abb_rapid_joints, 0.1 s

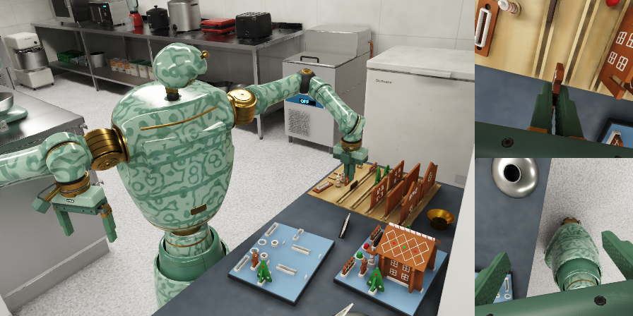R joints 152 80 -117 126 158 -131 144, 360 -361 322, 0 0 -100, -76 -65 0, 110. L joints 79 100 -85 113 112 -88 -34, 339 522 118, 0 1 -100, 96 29 0, 6. Torso joints 259. Base. Camera 1183 -416 871, -77 44 -47, 53 84 -9
T_ROB_R: MoveAbsJ [151.9,79.7,-116.8,126.1,158.1,-130.7,143.7], vmax, fine, tool0;
T_ROB_R: g_MoveTo 110.0;
T_ROB_L: MoveAbsJ [79.2,100.3,-84.7,112.8,112.4,-88.0,-34.3], vmax, fine, tool0;
T_ROB_L: g_MoveTo 5.9;
Set_torso [258.8];
Set_base [0.0,0.0,0.0];

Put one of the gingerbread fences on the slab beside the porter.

T_ROB_R: MoveAbsJ [151.9,79.7,-116.8,126.1,158.1,-130.6,143.7], vmax, fine, tool0;
T_ROB_L: MoveAbsJ [78.0,95.6,-81.4,118.8,112.2,-91.7,-21.4], vmax, fine, tool0;
T_ROB_L: g_MoveTo 5.7;
Set_base [0.0,0.1,0.0];
